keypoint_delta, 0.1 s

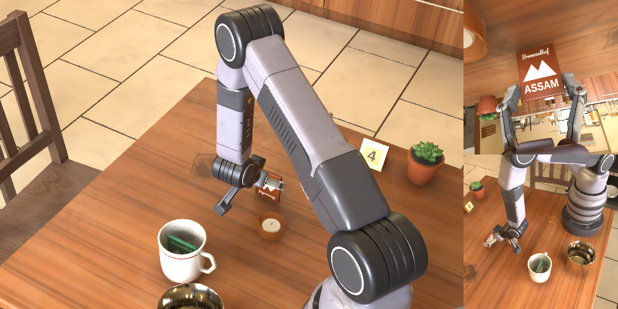R 104 909 950, 37 70 60, -85 1 52, 57. Camera 972, 2 66 75, 100 -4 0

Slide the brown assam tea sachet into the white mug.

R500500500512501493488501508
